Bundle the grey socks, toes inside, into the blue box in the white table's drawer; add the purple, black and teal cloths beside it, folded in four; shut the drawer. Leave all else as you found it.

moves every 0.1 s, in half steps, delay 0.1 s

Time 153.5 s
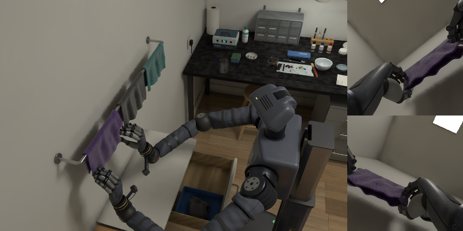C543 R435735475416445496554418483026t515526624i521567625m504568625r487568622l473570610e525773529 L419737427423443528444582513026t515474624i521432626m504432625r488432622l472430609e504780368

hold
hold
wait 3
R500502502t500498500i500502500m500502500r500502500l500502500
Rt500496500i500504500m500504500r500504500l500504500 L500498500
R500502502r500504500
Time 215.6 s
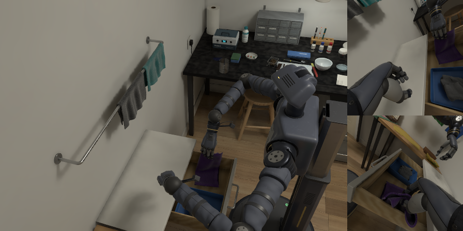C543 R536837526497599489470488405000t517542623i522556626m506554625r487549621l472551610e593777615 L484803455497600509529509405026t515473624i521433625m504433625r487432622l472430610e548759373

R490502475508496497500
R488504475510496497500
R490506475510496497500
R492506475508496499500
R492506477508496499500
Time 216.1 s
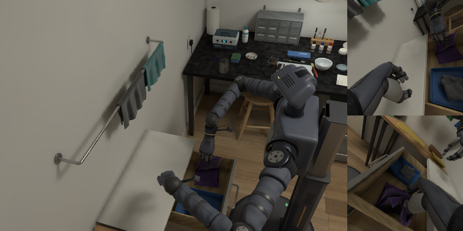C543 R533838520499600497474496404000t517542623i522556626m506554625r487549621l472551610e584778609 L484803455497600509529509405026t515473624i521433625m504433625r487432622l472430610e548759373

R492508475510496497500
R494510474512496497500
R494512474512496497500
R494514474512496497500
R494516474512496497500
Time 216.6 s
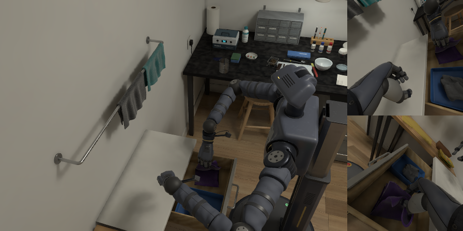C543 R531842513502600507478507403000t517542623i522556626m506554625r487549621l472551610e575778601 L484803455497600509529509405026t515473624i521433625m504433625r487432622l472430610e548759373

R496516476512496497500
R496516478512498499500
R496516478510498499500
R496518478510498497500e473498468
R498520478512496497500
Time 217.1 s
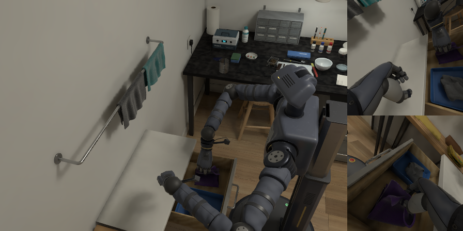C543 R531846508504599516480516403000t517542623i522556626m506554625r487549621l472551610e568779593 L484803455497600509529509405026t515473624i521433625m504433625r487432622l472430610e548759373

R496518480512496499500
R496518480510498499500
R497518484508498497500
R497516486508498497500
R497512490506498500500
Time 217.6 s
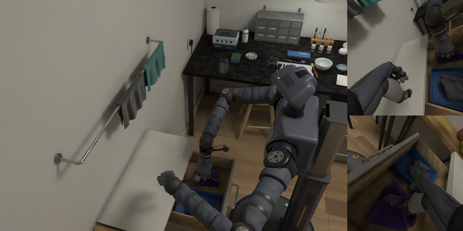C543 R529851503505597526483526405000t517542623i522556626m506554625r487549621l472551610e563779584 L484803455497600509529509405026t515473624i521433625m504433625r487432622l472430610e548759373

R500510494504498500500
hold
R500502498502500500500
R500500500
hold
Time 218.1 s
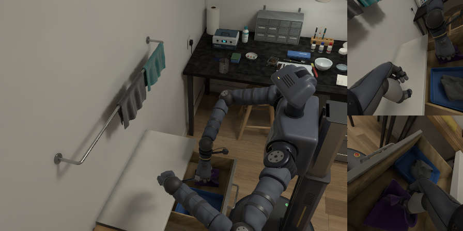C543 R529852503505596527484528405000t517542623i522556626m506554625r487549621l472551610e562780582 L484803455497600509529509405026t515473624i521433625m504433625r487432622l472430610e548759373

hold
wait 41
R500502500502500500500
R500504498506500500500
R500508498510500499500
R500510498512500497500
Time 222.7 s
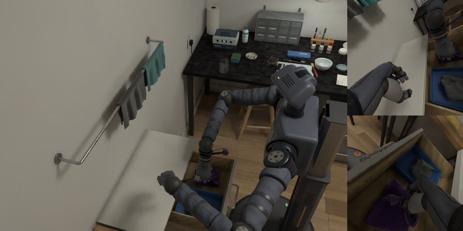C543 R529853503505595532484532407000t517542623i522556626m506554625r487549621l472551610e561780580 L484803455497600509529509405026t515473624i521433625m504433625r487432622l472430610e548759373

R500512498514500497500
R500510498514500499500
R500510498514500499500
R500510498512500497500
R500512500512500497500
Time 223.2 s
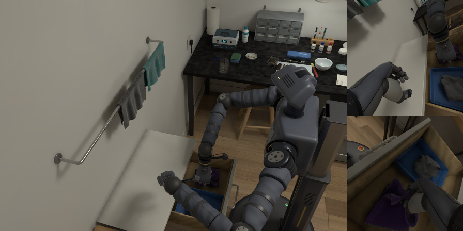C543 R529856503507590542484543411000t517542623i522556626m506554625r487549621l472551610e558779574 L484803455497600509529509405026t515473624i521433625m504433625r487432622l472430610e548759373

R500510500510500499500
R502508500508500499500
R502504498506500500500
hold
R500500500
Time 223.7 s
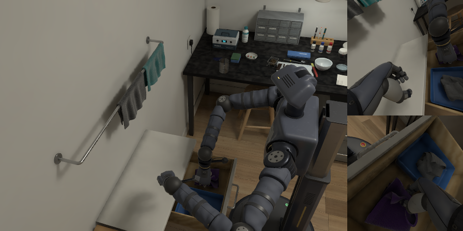C543 R530858502508587548485549414000t517542623i522556626m506554625r487549621l472551610e557779570 L484803455497600509529509405026t515473624i521433625m504433625r487432622l472430610e548759373

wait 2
Ri498475488m499489494
Rt503528485i498483492m499494496r500504501l499504500
Rt500505496i499497497m499504499r500509500l498510501
Rt499489501i501507500m500511501r500512500l500514500
Rt499485502i501508500m500511501r501508499
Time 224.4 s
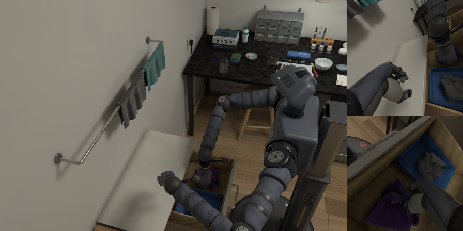C543 R529858503508587548485549414004t515540622i520559625m504559625r487558622l471561610e557779570 L484803455497600509529509405026t515473624i521433625m504433625r487432622l472430610e548759373

Rt499485502i501508500m500508501r500508500l501506499
Rt500493501i500504500m500502500r500505500l500504499
Rt500499500i500501500l500502500
Ri500499500
hold
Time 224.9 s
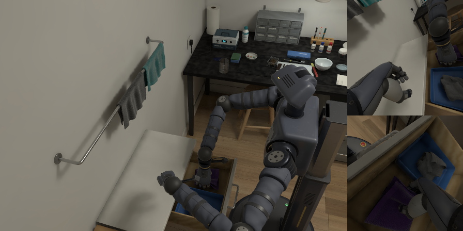C543 R529858503508587548485549414023t515528624i521565625m504566625r487566621l472568609e557779570 L484803455497600509529509405026t515473624i521433625m504433625r487432622l472430610e548759373

R500500500
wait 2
R500500500496500500500
R500500502490500501500
R500502504484500503500
R500502506482500503500r500501500
R502502506480500504500
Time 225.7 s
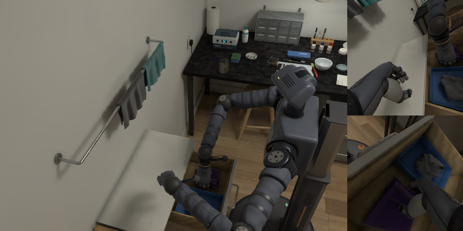C543 R529858503506593537484538409023t515528624i521565625m504566625r487566621l472568609e559781575 L484803455497600509529509405026t515473624i521433625m504433625r487432622l472430610e548759373

R502502504478500504500e519508535
R500504504480500504500
R500504504480500504500i500501500l500501500
R500504504480500504500
R502502504478500504500
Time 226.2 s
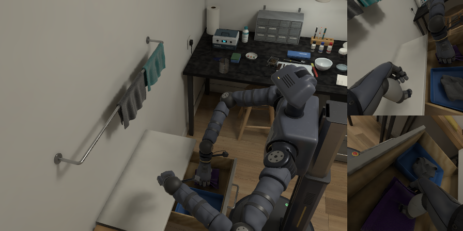C543 R529859503504598521483521404023t515528624i521566625m504566625r487567621l472568609e565784584 L484803455497600509529509405026t515473624i521433625m504433625r487432622l472430610e548759373

R502502506478500504500
R500504506480500504500m500501500
R500504506482500503500
R502504504484500501500
R500502502488500501500t500499500
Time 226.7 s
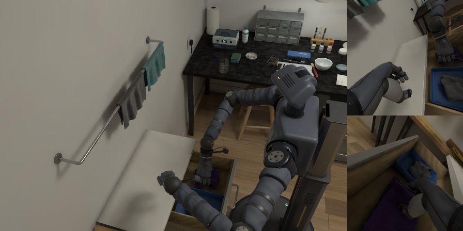C543 R530860504501600502483502402024t514528624i521566625m504567625r487567621l472569609e572788590 L484803455497600509529509405026t515473624i521433625m504433625r487432622l472430610e548759373

R500502502492500501500t501499500
hold
hold
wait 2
R500500498496502502500t501497500i500502500m500502500r500503500l500502500
R500498498494502502500t501494500i500504500m500504500r500505500l500505500
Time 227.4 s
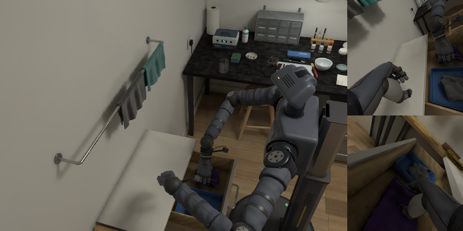C543 R530860503500600499482499402025t515526624i521567625m504567625r487567621l472569609e573790591 L484803455497600509529509405026t515473624i521433625m504433625r487432622l472430610e548759373

R500498498492500501500l500504500
R500500498492500501500t501493501i500504500m500504500r500504500l500504500
R500500498492500503500
R500498496492500503500t500493500i500504500m500504500r500504500l500504500
R500498496492500501500t500494500
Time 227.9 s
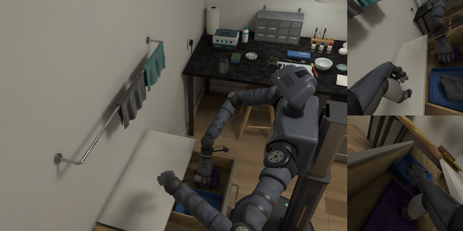C543 R529860502498600493482492402037t516520625i521572625m504573625r487573622l473575609e575791593 L484803455497600509529509405026t515473624i521433625m504433625r487432622l472430610e548759373

R500498498492500501500t500494500i500504500m500503500r500503500l500504500
R500500498492500503500t500494500m500503500r500502500
R500500496492500503500t500493500i500504500m500504500r500504500l500504500
R500498496492500501500
R500498498492500501500t500494500i500504500m500504500r500504500l500504500
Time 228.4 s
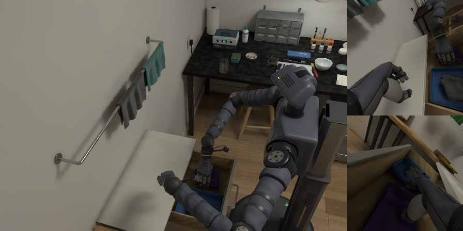C543 R529859501497599485483484403052t515512624i521578625m504579625r487579622l473581610e578794593 L484803455497600509529509405026t515473624i521433625m504433625r487432622l472430610e548759373

R500500498492500503500
R500500498492500503500
hold
R500500500498500500500t500499500
Rt500500499
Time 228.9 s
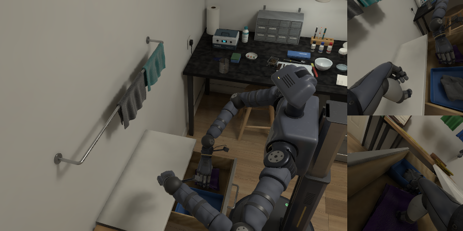C543 R529858500496598480483480404057t515509624i521581625m504581625r487581622l473584609e579795594 L484803455497600509529509405026t515473624i521433625m504433625r487432622l472430610e548759373

Rt500501500
hold
Rt500502500
R500500498t500502500
R500492496t500502500
R500482496t500502500
R500470496t500503500e491482507
R498460498t500502500i500499500m500499500r500499500l500498500e489476509
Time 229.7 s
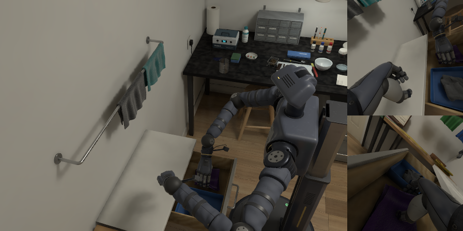C543 R529856500496598480483480404055t515511624i521581625m504581625r487581622l473584609e578793594 L484803455497600509529509405026t515473624i521433625m504433625r487432622l472430610e548759373

R498456498500502500500i499500500m501500500r501500500l500499500e493478511
R500456500500504500500t500502500i500499500m500499500r500497500l500498500e495478512
R500458502500508500500t500501500r500499500l500500499e497476516
R500458506500514498500r500498500l500498500e499474518
R501460508500516498500t500501500i500499500m500499500r500501500l499500500
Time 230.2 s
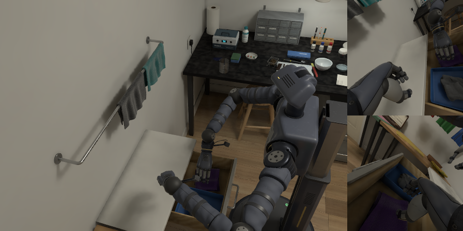C543 R529843500495598480477480405052t515514624i521580625m504580625r487579622l473582609e577787598 L484803455497600509529509405026t515473624i521433625m504433625r487432622l472430610e548759373

R499460512502516500500r500499500l500499500
R499460514502514500500t500506500i500497500m500498500
R499460516502514498500t500502500i500498500l500499500
R500462520502516498500t500506500i500497500m500497500
R500462522502516500500t499500500i500499500m500499500r500499500l500499500
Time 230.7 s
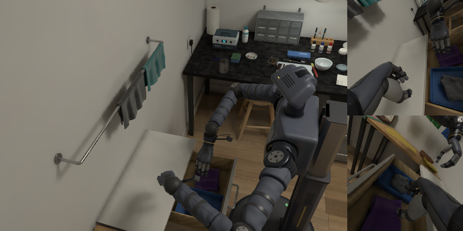C543 R528834504494598482465481408046t516517624i521578625m504578625r487579622l473580609e579782603 L484803455497600509529509405026t515473624i521433625m504433625r487432622l472430610e548759373

R500464522500514500500t499499500m500499500
R499470518500510500500r500499500
R499480516500508498500t500499500
R499486510502506498500
R500492506
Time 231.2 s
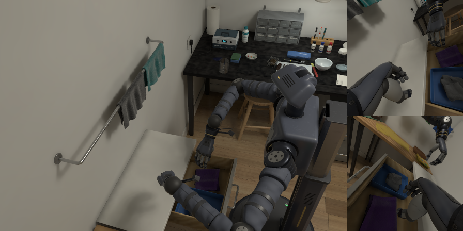C543 R528826509493598484454482413045t515517624i521577625m504577625r487578622l473580609e582779607 L484803455497600509529509405026t515473624i521433625m504433625r487432622l472430610e548759373

hold
R500500500
hold
hold
R500502496500506500500
R497506492500512500500t500501500m500499500r500499500l500499500
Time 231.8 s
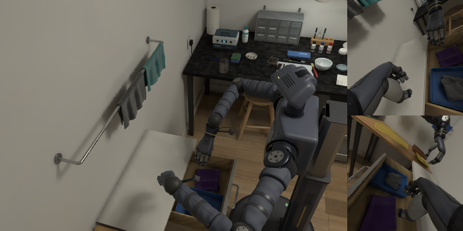C543 R528826509492599485452483414045t515517624i521577625m504577625r487578622l473580609e581779607 L484803455497600509529509405026t515473624i521433625m504433625r487432622l472430610e548759373

R497510488502520498500i500499500
R495514486504526498500r500499500l500499500
R495516484504528498500t500505500i500497500m500498500r500499500l500499500
R495518484504528498500t500501500i500499500m500499500r500499500l500499500
R497518484502528498500t500504500i500498500m500498500r500499500
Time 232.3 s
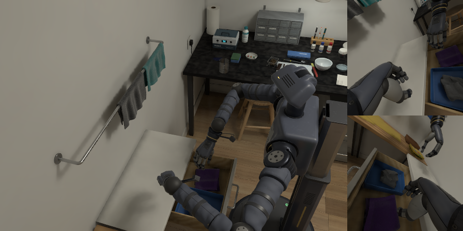C543 R527829505492599489434486426039t515520624i521575625m504575625r488576622l473578609e580786602 L484803455497600509529509405026t515473624i521433625m504433625r487432622l472430610e548759373

R497520486502530498500t500499500i500499500m500499500r500499500l500499500e494530472
R495520486504530498500r500499500e492528471
R495520484504528496500t500499500r500499500l500498500
R495522484504528496500r500499500
R497524486504528498500r500499500
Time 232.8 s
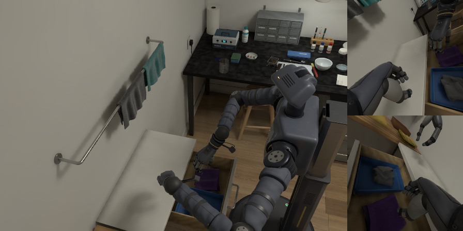C543 R525836501493600494415491448039t515520624i521574625m504574625r488575622l473576609e579795593 L484803455497600509529509405026t515473624i521433625m504433625r487432622l472430610e548759373

R497524486504528498500m500499500r500499500
R497524486504528498500r500499500
R497524484504528498500t500505500i500498500m500499500
R497526482506526496500t501500500i500501500l500499500
R497530482508526495500t500500501i500499500
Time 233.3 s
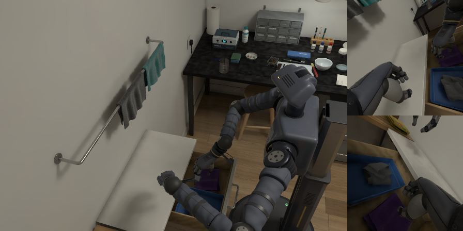C543 R524843497495600500404495472036t515521624i521573625m504573625r488574622l473576609e578803582 L484803455497600509529509405026t515473624i521433625m504433625r487432622l472430610e548759373

R497532484508528497500t500499500r500499500
R497532486506528498500
R497532488506526496500e495516458
R497534492506522498500e495512464
R500536494504518498500
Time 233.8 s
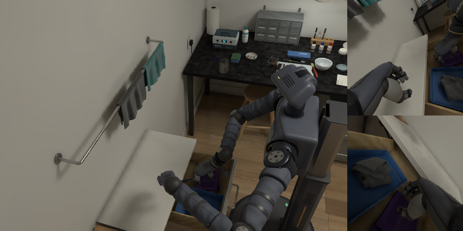C543 R524851495499600506400499493036t515521624i521572625m504573625r488573622l473575609e577808570 L484803455497600509529509405026t515473624i521433625m504433625r487432622l472430610e548759373

R500534496504512500500
R498530498504508500500
R500524498
R500518498
R500508500
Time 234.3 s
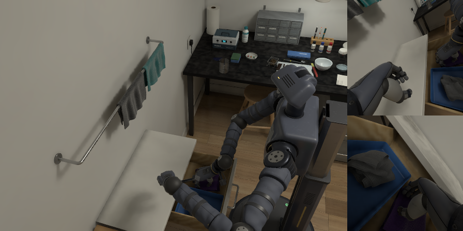C543 R524858494500600508400500500036t515521624i521572625m504573625r488573622l473575609e578811566 L484803455497600509529509405026t515473624i521433625m504433625r487432622l472430610e548759373

hold
hold
R500500500
R500502500
hold
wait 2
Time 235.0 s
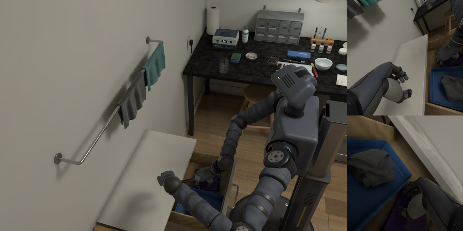C543 R523859494500600508400500500036t515521624i521572625m504573625r488573622l473575609e578811566 L484803455497600509529509405026t515473624i521433625m504433625r487432622l472430610e548759373

R500502500
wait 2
R500500502
R500502502
hold
R500502500
hold
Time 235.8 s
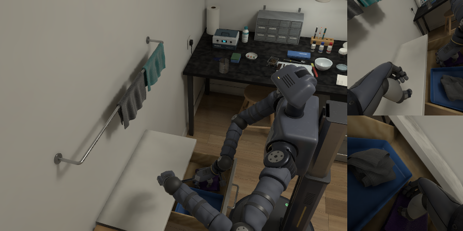C543 R523859494500600508400500500036t515521624i521572625m504573625r488573622l473575609e578811566 L484803455497600509529509405026t515473624i521433625m504433625r487432622l472430610e548759373

R502502500
hold
R500502500
hold
hold
hold
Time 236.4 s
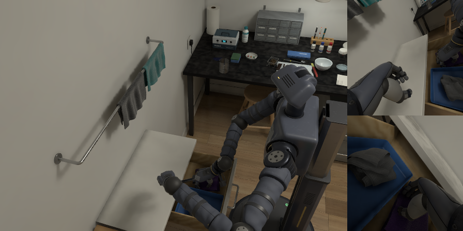C543 R523860494500600508400500500036t515521624i521572625m504573625r488573622l473575609e579811566 L484803455497600509529509405026t515473624i521433625m504433625r487432622l472430610e548759373

hold
R500502500
R500504502
hold
R500504500
hold
R502502500
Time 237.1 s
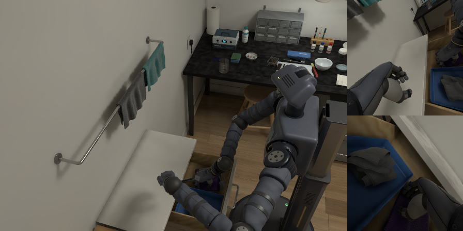C543 R523861494500600508400500500036t515521624i521572625m504573625r488573622l473575609e579812566 L484803455497600509529509405026t515473624i521433625m504433625r487432622l472430610e548759373

R502502502
R500504502
R500504500
R500504500
hold
R500504502t500505500i500498500m500499500r500495500l500494500
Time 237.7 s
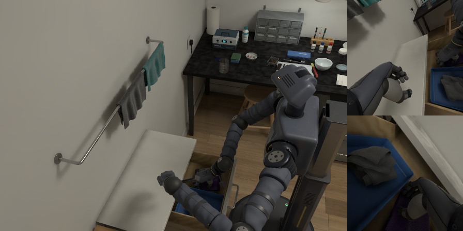C543 R523861494499600508400500500036t515521624i521572625m504573625r488572622l473575609e579812566 L484803455497600509529509405026t515473624i521433625m504433625r487432622l472430610e548759373

R500504500t501515497i500493499m500496499
R500504500t502524493i500488497m500493498r500495500
R500504500t502520494i500489497m500493498r500496500l500497500
Rt500506499i500495500m500496500r500495500l499496500
R500504502t500498502i500498501m500499501
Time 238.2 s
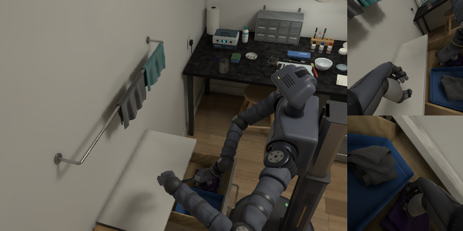C543 R523862494499600508400499500011t516539621i521564624m504565624r488566622l473568609e579812566 L484803455497600509529509405026t515473624i521433625m504433625r487432622l472430610e548759373

Rt500496502r500496500l500496500
R502506502t500497501m500499501r500496500l500496500
R502506502500502500500t500497501r500496500
Rt499497501i500500501l500498500
R502506502r500497500
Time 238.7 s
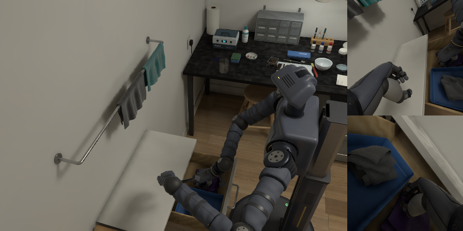C543 R523862494499600508400499500014t515534623i521563625m504564625r488562622l472562609e579812566 L484803455497600509529509405026t515473624i521433625m504433625r487432622l472430610e548759373

Rt500497501l500499500
Rt500497501i500501500
Rt500495501i500503500m500502501r500503499l500504500
Rt500493501i500505500m500504501r500507499l500508500
Rt500493501i500505500m500505500r500507500l500508500
Rt500493501i500505501r500507500
Rt500494501i500505501m500504501
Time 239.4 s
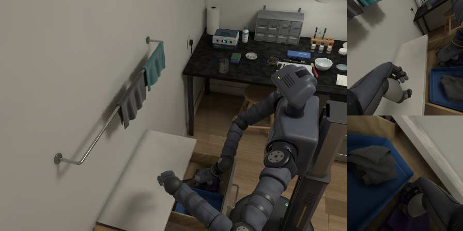C543 R524862494499600508400499500023t515528624i521566625m504567625r488567621l473570609e580812566 L484803455497600509529509405026t515473624i521433625m504433625r487432622l472430610e548759373

Rt500494501r500505500
Rr500504501
Rt500503500i500499500m501500500r500494501l500494500
Rt501510498i500495499m500498499
Rt501516496i500492498m500496499
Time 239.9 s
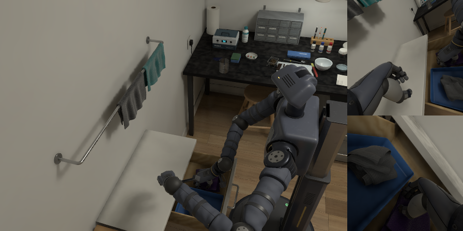C543 R524862494499600508400499500024t515528624i521567625m504568625r488566622l473566609e580812566 L484803455497600509529509405026t515473624i521433625m504433625r487432622l472430610e548759373

R500506500t502516495i500492498m500496499
Rt502518493i500490497m500495499r500497500l500499500
Rt502516494i499490497m500496499l500499500
Rt503524489i499485495m500493498r500497500l500498500
Ri499485495
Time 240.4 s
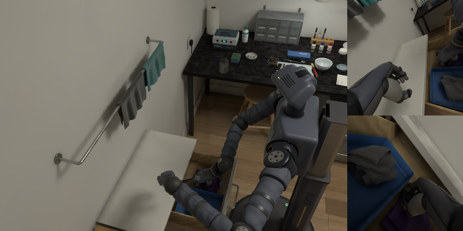C543 R523862494499600508400499500005t515541621i521561624m504562623r488562622l473563609e579812566 L484803455497600509529509405026t515473624i521433625m504433625r487432622l472430610e548759373

R500506502t505527485i499482493m501492497r500497500l500498500 L500500500
Rt505527486r500497500l500498500
Rt505530483i500480492m500492497r500497500l500498500
Rt506530482i500479492m500491497r500497499l500498500
Rt506531482i500478492r500497499l500498500
Rm501490497r500497500l500498500
Rt506532481i500477491r500497500l500498500
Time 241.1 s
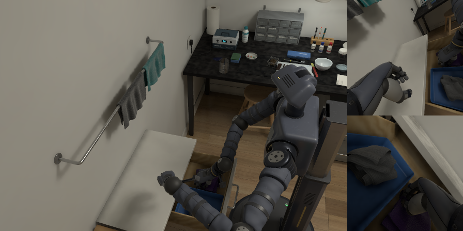C543 R523862494499600508400499500002t516542622i522560625m504560624r487559622l473559609e579812566 L484803455497600509529509405026t515473624i521433625m504433625r487432622l472430610e548759373

R502506502t505533480m500489496r500496500l500498500
Ri497477490
R502506500t505534480l500498500
Rm501489496r500497499 L500500500
hold
R502506504i503476490
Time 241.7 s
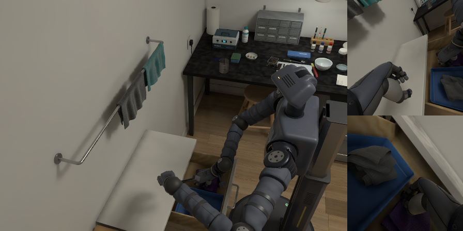C543 R523862494499600508400499500002t513542622i516560625m504558625r487556622l473556609e579812565 L484803455497600509529509405026t515473624i521433625m504433625r487432622l472430610e548759373

Rt508535479
Rm500489495
Ri497476489l500499500
R502504500r500498500
R502500500498500498500
R502494502496500498500m500488495
